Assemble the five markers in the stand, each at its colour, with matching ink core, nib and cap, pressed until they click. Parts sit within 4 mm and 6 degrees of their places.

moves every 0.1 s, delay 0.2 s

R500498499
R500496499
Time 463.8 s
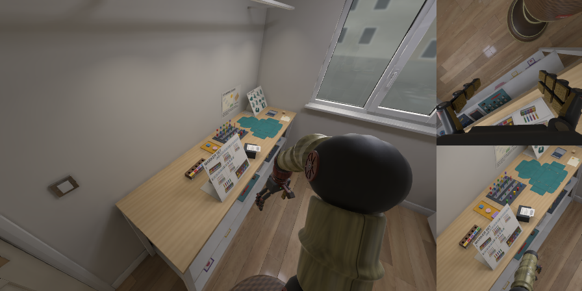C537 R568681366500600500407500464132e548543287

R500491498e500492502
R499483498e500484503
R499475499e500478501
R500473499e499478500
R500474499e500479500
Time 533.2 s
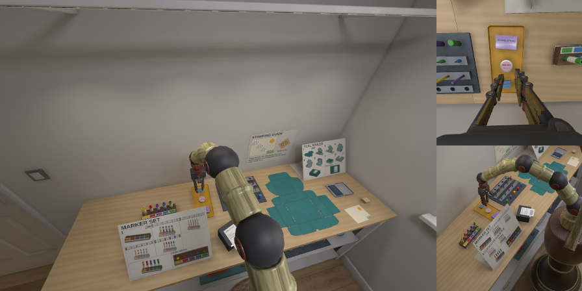C537 R478723422499600500404499473019e508590341

R552503520500501499500
R552504520500501499500
R551505520
R551504521
R550504520
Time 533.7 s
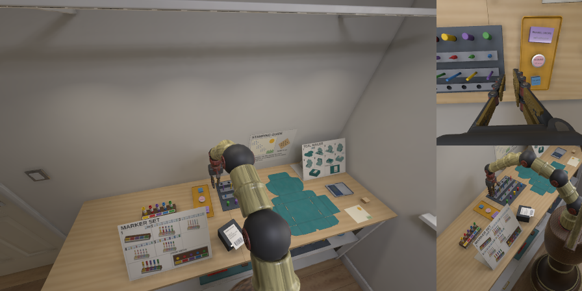C537 R502726432499600500403499475019e522593348

R545504517501501499500
R538503514
R526500510
R515500505
R506499501
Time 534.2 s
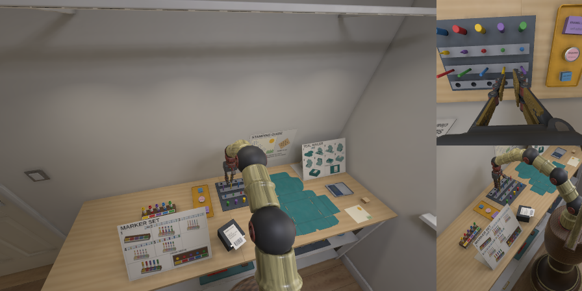C537 R523729441499600500403499476019e532599353

R501498499
hold
R499498498500500500500
R500499498
R500504498
R499509498
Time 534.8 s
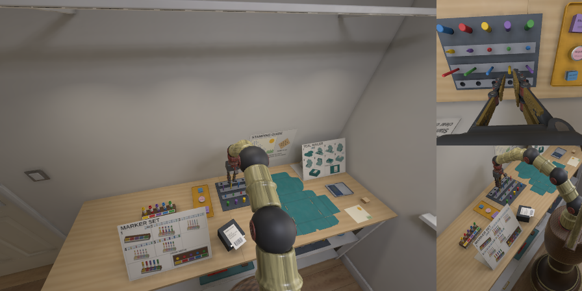C537 R525729442499600501403500475019e533600354

R499511498
R499510499500500500488
R499506499
R500502499
hold
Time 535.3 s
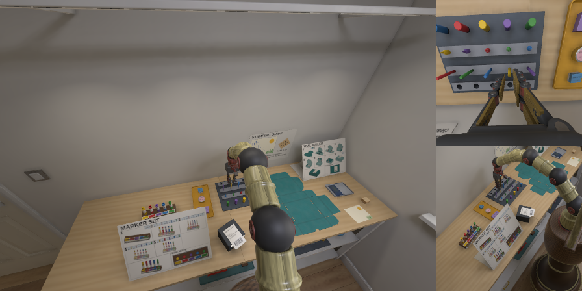C537 R525734441499600500403499476019e533603355

R500498498
hold
R499498498500500500497
hold
hold
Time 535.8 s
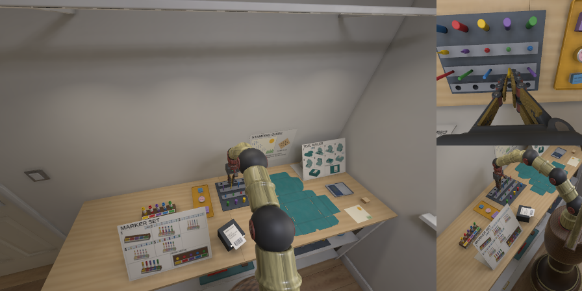C537 R525735442499600500403499476008e533603355

hold
hold
R499498498
R498498498
hold
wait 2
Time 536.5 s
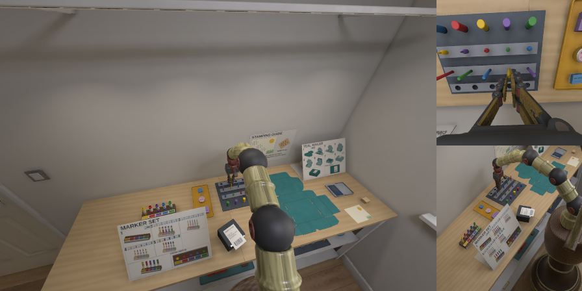C537 R524735441500600500403500475007e533603355

R499491498
R499481498
R498466498
R496455497
R487450494
R475454489
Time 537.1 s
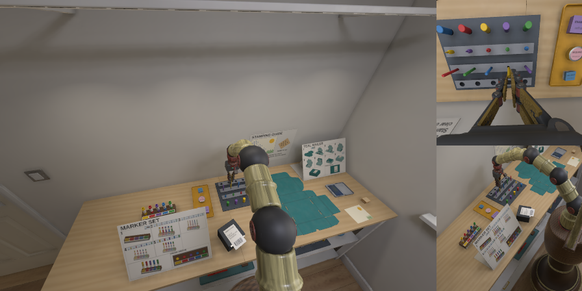C537 R523720441499600501403499476007e533595351

R462467484
R452480481
R447492479
R447496480
R448498479
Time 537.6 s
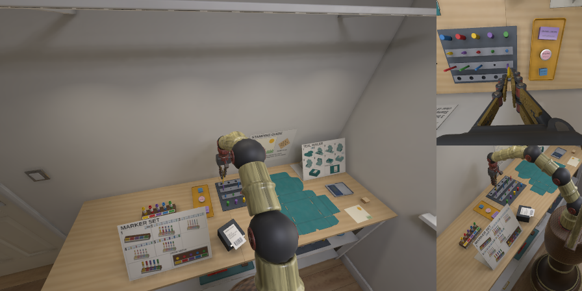C537 R500708433500600501403500476007e523584344

R448497480
R448498479500499501500
R448498479
R448498480
R448497480
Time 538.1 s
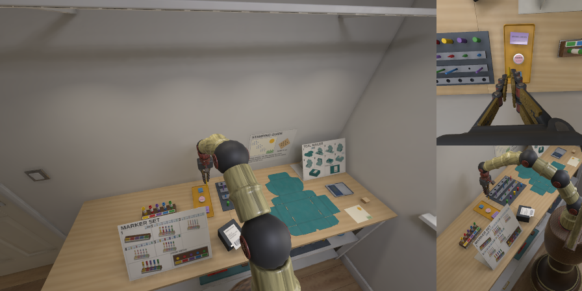C537 R475708423500600501403500475007e510583338

R449498480
R449498480500499501500
R450498480
R450497480
R449498480
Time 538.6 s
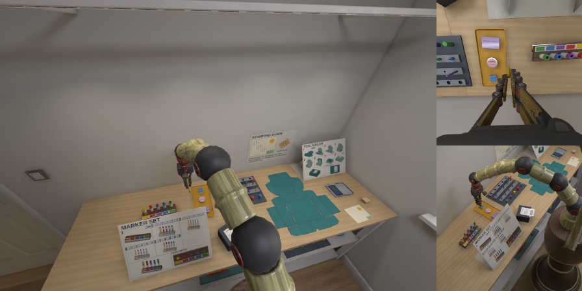C537 R447707413500600501403500474007e496585333

R449498480500499500500
R449497480
R449498480500499501500
R450498479
R450497480
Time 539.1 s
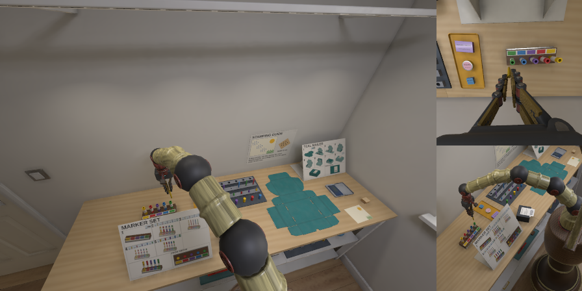C537 R419707402500600500404501473007e482591329

R449497480
R450498480
R455498482500499501500
R463498485
R475497489
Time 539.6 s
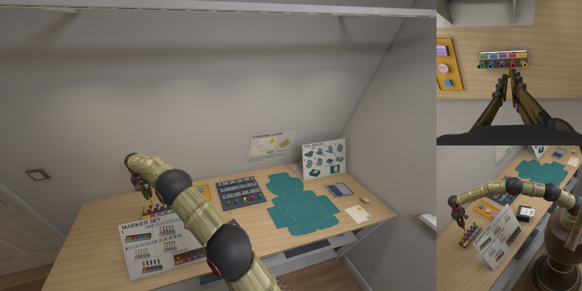C537 R392707392500600500404500472007e468603325

R486498492
R494497496
hold
hold
hold
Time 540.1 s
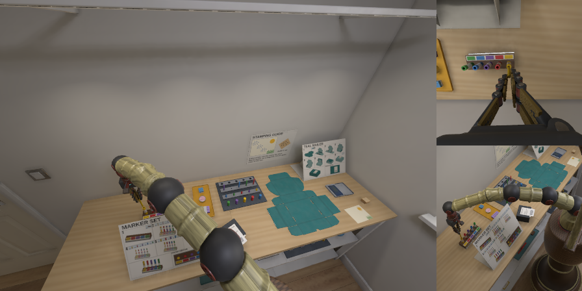C537 R384707389500600500404500472007e464608323

hold
hold
R503498499
R504498499
hold
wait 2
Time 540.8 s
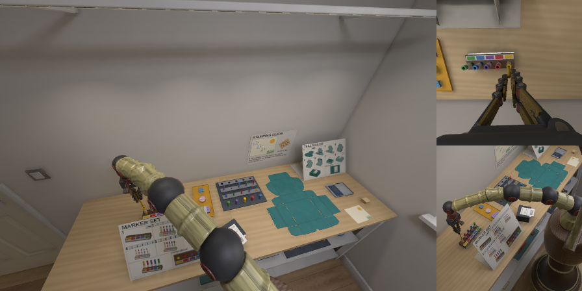C537 R384707389499600500404500472007e464607323

R502503499
R501508499
R501509499
R501507500
R503506499
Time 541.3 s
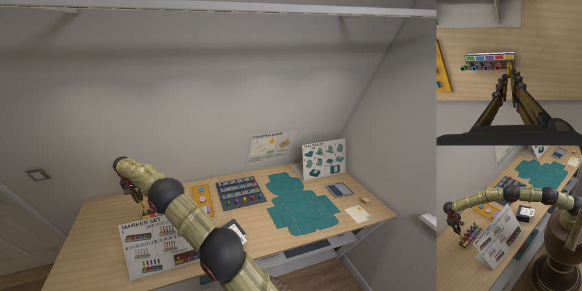C537 R384710389500600500404500472007e463609324

R503505499
R502501499
hold
hold
R502506498
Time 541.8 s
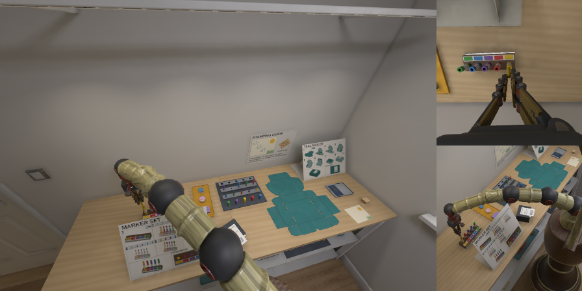C537 R384713389499600500404500472007e463610324

R502516498
R503527499
R502529500500500500512
R502523499
R501511499
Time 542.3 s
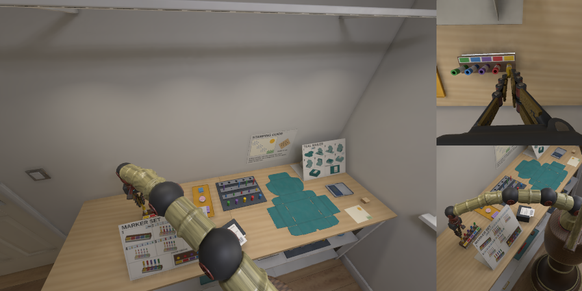C537 R384725389500600500404500472007e462617325

R502502499
Re497507503
hold
hold
hold
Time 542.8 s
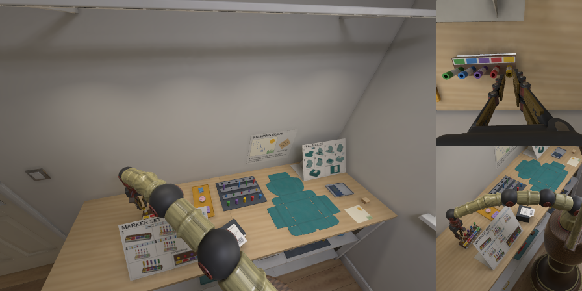C537 R384727389500600500404500472019e461618326

hold
hold
R506492499
R512488501
R525486507
R538489512
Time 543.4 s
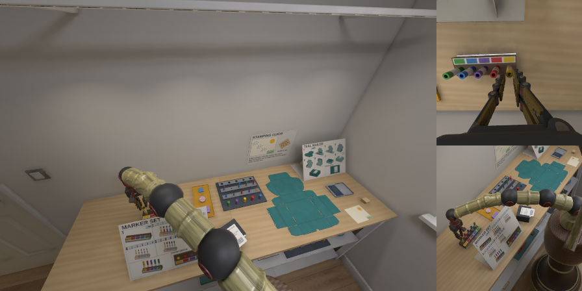C537 R386726389500600500404500472019e463615326

R548493515
R551496516
R552499516
R552500516
R552500516
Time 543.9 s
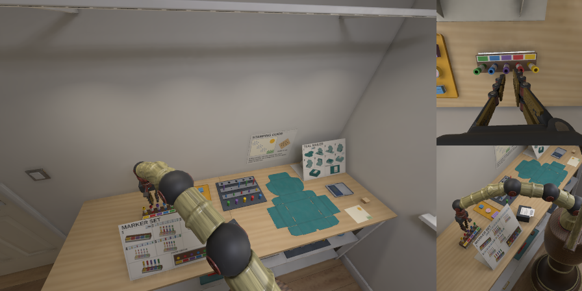C537 R407723397499600500404499472019e474602330

R552499516
R552499516500501500500
R553500516
R553500517
R552500517
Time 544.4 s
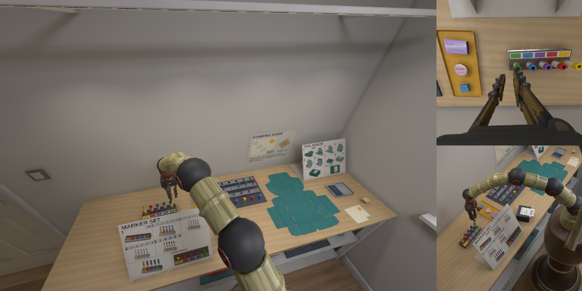C537 R434724406499600500404499473019e488594335

R552499516
R552500516
R552500516
R552500517500501499500
R552499517
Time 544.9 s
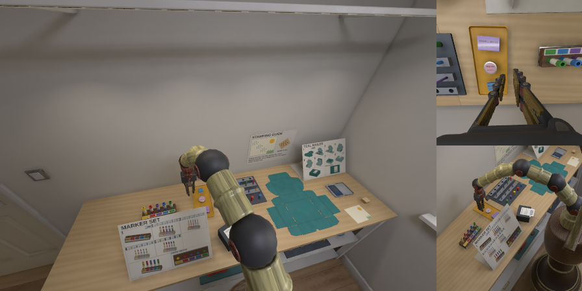C537 R461725415499600500404499473019e502591340

R552500516
R552500516
R552500516
R552500516
R552500516
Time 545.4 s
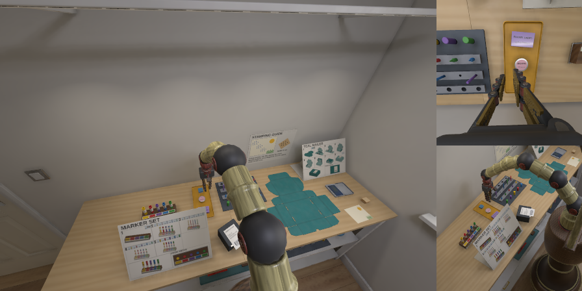C537 R490726426499600500404499473019e516591345

R552500516501501500500
R552500517
R551500517
R551500516
R551500516500501499500
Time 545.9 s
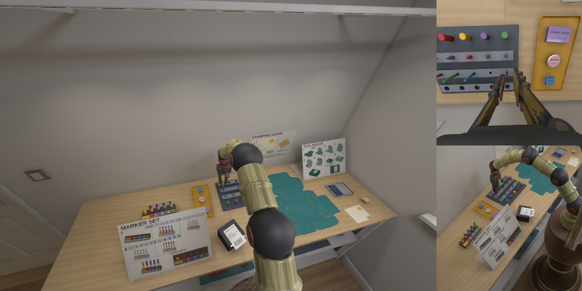C537 R518727435498600500403498474019e530594350

R551500515
R551500516
R550499516
R550500516
R549500515
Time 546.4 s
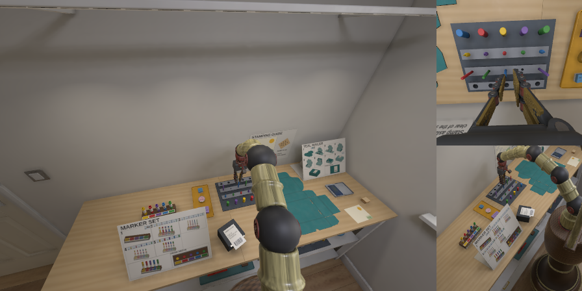C537 R545728445499600500403499475019e544601355

R544499513
R536499510
R525499507
R515499504
R506498501
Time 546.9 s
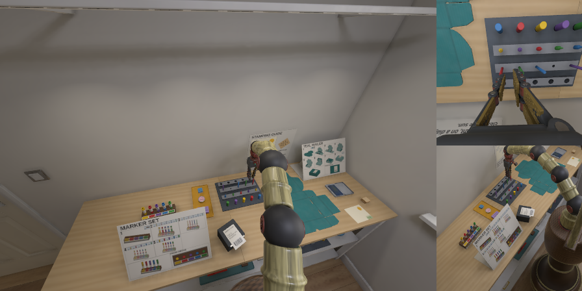C537 R565728451499600500403498475019e555609358

hold
hold
hold
hold
R498498498
